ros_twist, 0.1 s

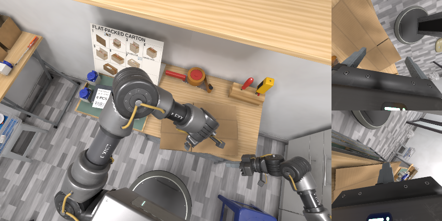R 426 -210 99, -28 68 -68, -77 27 58, 0. L 440 -11 227, -4 -6 -100, -90 43 2, 110. Base. Camera 240 53 1046, 30 14 -94, 44 -90 1

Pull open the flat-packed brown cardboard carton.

right_twist: {linear: {x: 0.029, y: 0.090, z: -0.022}, angular: {x: -0.17, y: -0.33, z: 0.60}}
right_gripper: {position: 0.000}
left_twist: {linear: {x: -0.023, y: 0.012, z: -0.093}, angular: {x: 0.03, y: 0.01, z: 0.50}}
left_gripper: {position: 0.110}
cmd_vel: {linear: {x: 0.000, y: 0.000}, angular: {z: 0.00}}
